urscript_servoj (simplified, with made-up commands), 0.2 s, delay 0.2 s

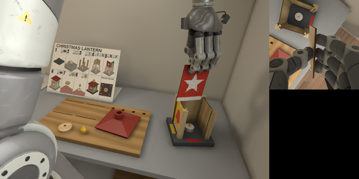R joints -13 20 -13 89 -28 83 98, 617 -9 345, 2 -14 -99, -50 -86 11, 0, tips 0 -12 175, 30 9 177, 0 9 178, -30 8 178. Torso joints 753. Camera 61 -220 537, 67 58 -46, 67 -74 5
servoj([-0.2334, 0.3538, -0.2314, 1.5562, -0.4831, 1.4531, 1.7154])
rq_move(255)
set_thumb([0.000, -0.012, 0.175])
set_index([0.030, 0.009, 0.177])
set_middle([0.000, 0.009, 0.178])
set_ring([-0.030, 0.008, 0.178])
set_torso([0.753])

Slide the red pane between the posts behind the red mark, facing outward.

servoj([-0.2327, 0.3612, -0.2422, 1.5458, -0.4849, 1.4555, 1.7455])
rq_move(254)
set_thumb([0.000, 0.012, 0.163])
set_index([0.030, -0.002, 0.172])
set_middle([0.000, -0.004, 0.173])
set_ring([-0.030, -0.004, 0.173])
